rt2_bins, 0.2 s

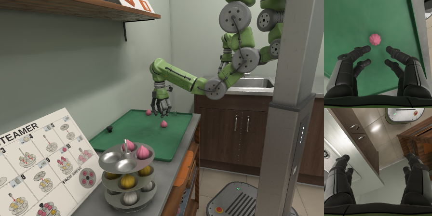R 410 -342 211, 0 0 -100, 0 100 0, 126, tips 18 -74 147, 18 74 147, -18 74 147, -18 -74 147. L 417 322 96, -1 0 -100, -100 4 1, 34, tips 18 25 147, 18 -24 147, -18 -25 147, -18 25 147. Base. Camera -342 1002 490, 70 -63 -33, -68 -73 -5

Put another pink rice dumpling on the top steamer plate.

0 128 128 128 128 128 128 0 128 128 128 128 128 128 128 128 128 128 128 128 132 118 123 127 127 62 187 128 128 128 128 128 128 128 128 128 128 128 128 128 128 128
